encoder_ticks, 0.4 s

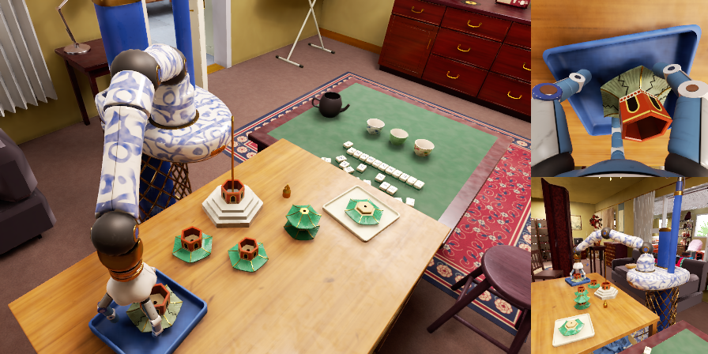R joints 44 64 0 61 0 56 -105, 494 -420 34, 0 0 -100, 48 88 0, 102, tips 0 -53 148, 56 26 147, -57 26 147. Torso joints 582. Base. Camera 930 -557 757, -49 59 -64, 73 68 5
2549,2771,2047,2742,2048,2680,850,102,0,-53,148,56,26,147,-57,26,147,582,0,0,2048

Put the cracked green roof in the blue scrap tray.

2550,2786,2048,2739,2048,2668,850,87,0,-53,148,39,23,148,-39,23,148,582,0,0,2048
